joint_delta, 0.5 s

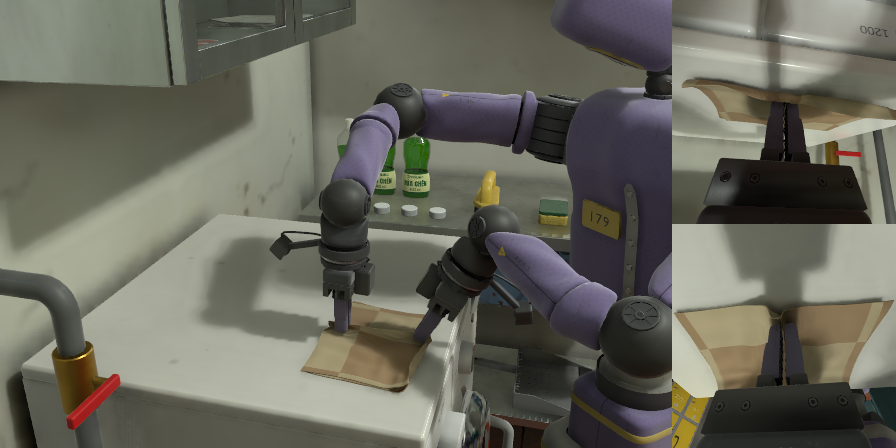R joints 107 40 -119 89 97 -68 -90, 418 -176 874, 2 -3 -100, -70 -71 0, 3. L joints 65 11 -78 110 42 -85 46, 335 -96 875, 34 -33 -88, 70 72 -1, 2. Torso joints 325. Camera 813 580 1358, -42 -83 -37, -89 46 -2

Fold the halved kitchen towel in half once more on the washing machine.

R600651486639482389460502 L521364522493517434590501 T501
